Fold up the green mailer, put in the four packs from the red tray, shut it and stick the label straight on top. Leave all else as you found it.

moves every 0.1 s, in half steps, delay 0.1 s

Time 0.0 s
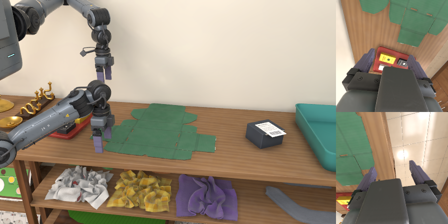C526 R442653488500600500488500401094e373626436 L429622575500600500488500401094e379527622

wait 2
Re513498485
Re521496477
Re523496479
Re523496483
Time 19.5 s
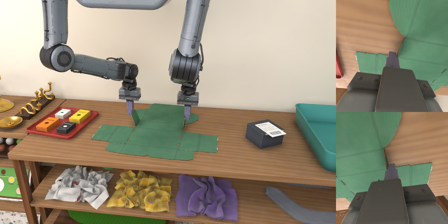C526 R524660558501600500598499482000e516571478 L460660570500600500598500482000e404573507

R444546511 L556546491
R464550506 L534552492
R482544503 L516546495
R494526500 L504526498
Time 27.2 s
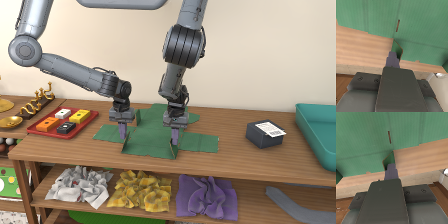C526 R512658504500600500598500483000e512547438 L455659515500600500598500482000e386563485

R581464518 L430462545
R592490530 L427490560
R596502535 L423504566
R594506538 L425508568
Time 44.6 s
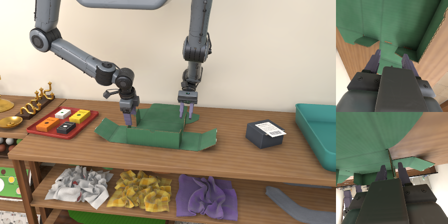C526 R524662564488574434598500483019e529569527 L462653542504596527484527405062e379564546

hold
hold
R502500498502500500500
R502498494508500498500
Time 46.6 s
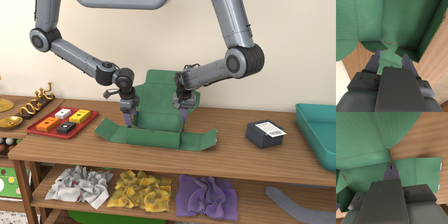C526 R522656548505595531599500483002e563561465 L462653542505596527483527405062e379564546

R497512474534500494500
R499514474534500494500
R499516476532500494500
R499518478532500494500
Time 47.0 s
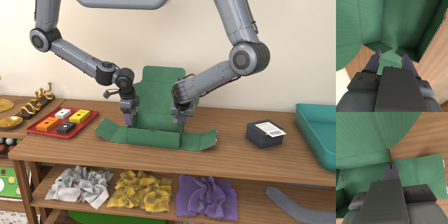C526 R521657544509584554599500483002e563560462 L462653542505596527484527405062e379564546

R499520478530500495500 L498510496500500500500
R499518482524500495500 L500512496494500500500
R501516486516502497500 L500514496486500503500e486508455
R502512490506500500500 L500518498478500503500e491514432
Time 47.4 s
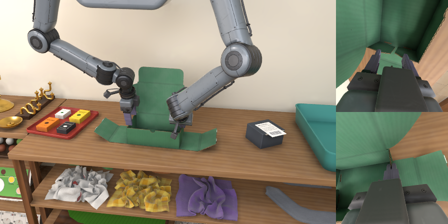C526 R520659540513566574599500483002e555561458 L462653542504598521483522404062e377565540

R502510494498500500500 L498522498472500505500e504518420
L498522498474500505500e521520427
R502508496496500500540 L496520498480498503500e527516445
L496516496488498503500e517508473
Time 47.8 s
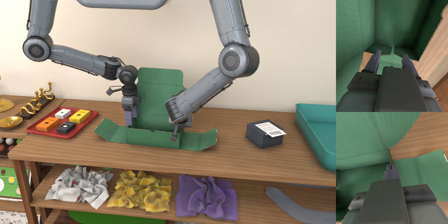C526 R520659540513565575599500483002e554561458 L462655543501600503482503402062e379568526

Le508502498
L494518500
hold
R504504500 L494516500
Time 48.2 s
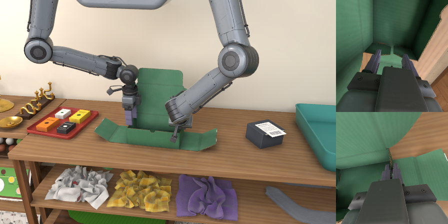C526 R520660540513566574599500483017e554561458 L462655542500600501483501401061e381569522

hold
hold
hold
R500488494494500500500
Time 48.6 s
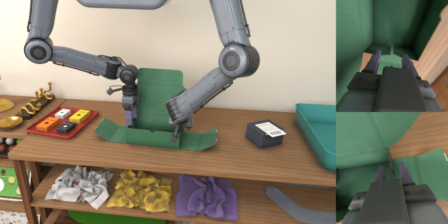C526 R520660540512567573599500483042e555561459 L462655542500600501483501401062e381569522

R497474484488500503500
R505460472480500503500e543474480
R512448461472500505500e559462479
R536462464466500508500e574456488
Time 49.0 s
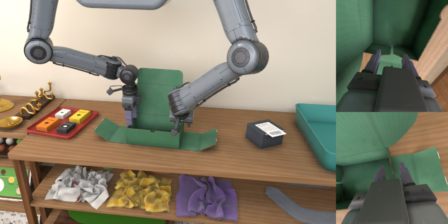C526 R521652534511577563599500483042e564555454 L462655542500600500483501401062e381569522

R565492475466500508500e582456508
R583510484466500508500
R587518486464498510500
R591520486464498510500
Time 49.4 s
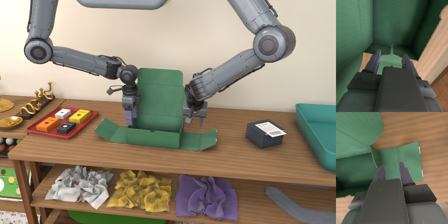C526 R537652529505591540599502483042e582545458 L462655542500600500483500401062e381569522

R593518486466500510500
R591518484464500510500
R593518482464498510500
R583530484466498508500
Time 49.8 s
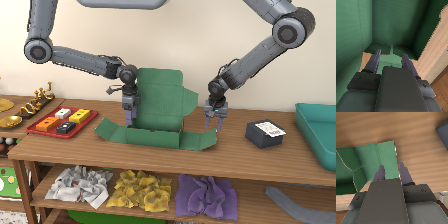C526 R555656526499598519599504483042e592538464 L462655542500600500483500401062e381569522

R567550487470500507500
R538556492480502507500
R512550497
R496532498
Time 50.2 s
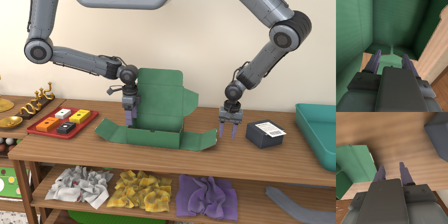C526 R567667524494600501598506483042e592543472 L462655542500600500483500401062e381569522

R496512500
R502502500
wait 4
R500500502
hold
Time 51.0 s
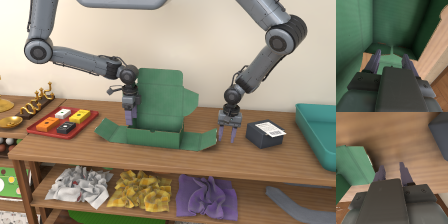C526 R567668524495600501598505483042e591545472 L462655542500600500483500401062e381569522

hold
R488496503500498502500
R474490505500498506500
R462480508503500514500
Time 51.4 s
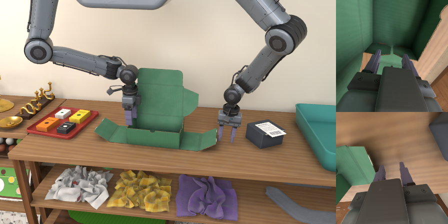C526 R565668524493600501598507484042e591545472 L462655542500600500483500401062e381569522

R454474508503500524500
R442478511505500530500
R436486511505500528500
R450494508503500520500
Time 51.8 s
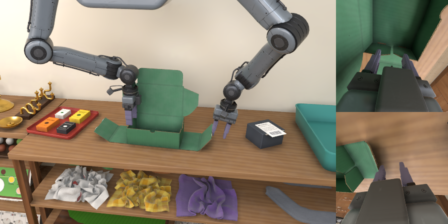C526 R555663526476597504596524484041e591544472 L462655542500600500483500401061e381569522

R464502506503500514500
R478514503
R490526502500500500500
R498532500
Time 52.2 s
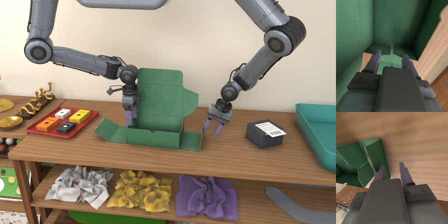C526 R548664527468595506593532484041e589547472 L462655542500600500483500401061e381569522

R498528500
R494504500
R486478501
R476462503500500502500
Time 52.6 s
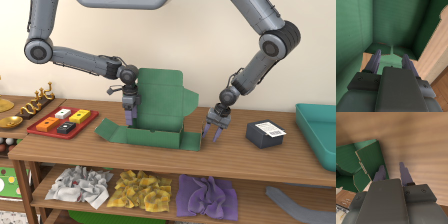C526 R547667528469595505594532484041e588548472 L462655542500600500483500401061e381569522

R464456506500500504500e514484497
R452456508500500504500
R440460509500500506500
R432470511502500506500
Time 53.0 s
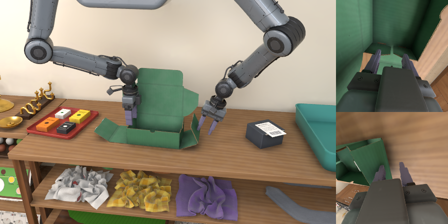C526 R539657529467594505593534484041e589546472 L462655542500600500483500401061e381569522

R428480511
R426492512500500494500
R430500511497500486500
R442508509495500482500
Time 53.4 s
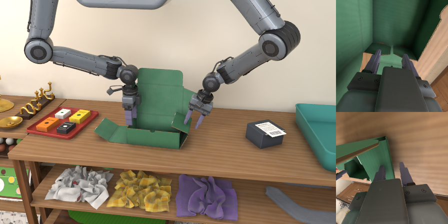C526 R526654531466594506593534484042e585550471 L462655542500600500483500401061e381569522

R456514506497500484500
R476518505505502488500
R490520506514502489500
R498524508519504485500
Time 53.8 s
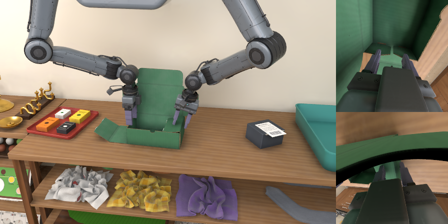C526 R516656533476597506596525484042e577556473 L462655542500600500483500401061e381569522

R501530512525506479500
R503534512529506477500
R509534512529504475500
R513530513529504475500
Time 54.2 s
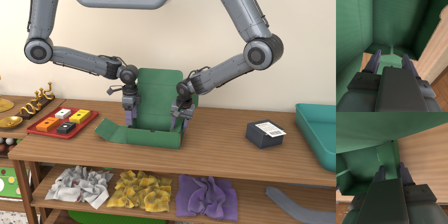C526 R515661535490597524598514484042e575557471 L462655542500600500483500401061e381569522

R517526515527502475500
R519520511521502477500
R514512507513502483460
R516508505505500488460
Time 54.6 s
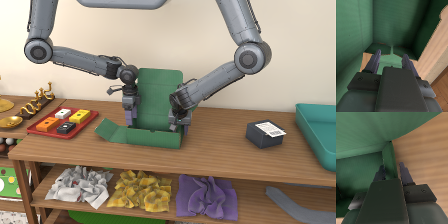C526 R518667538507591542599500484042e567562472 L462655542500600500483500401062e381569522

R516506503502500492460
R514504501
hold
R512502501500502498467
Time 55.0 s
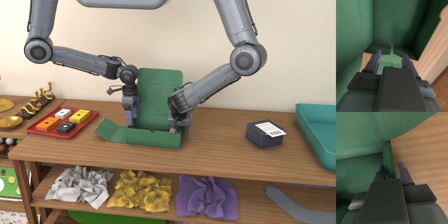C526 R518668538511589544599496484026e565563473 L462655542501600500483500401061e381569522

hold
hold
hold
R504502502500500494500
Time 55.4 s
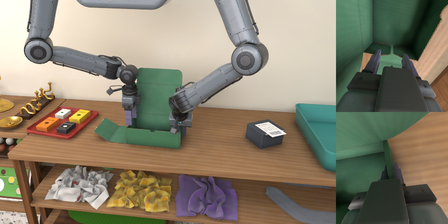C526 R520668538510589544599497484013e566562472 L462655542500600500483500401061e381569522

hold
hold
hold
R504506502500500494509
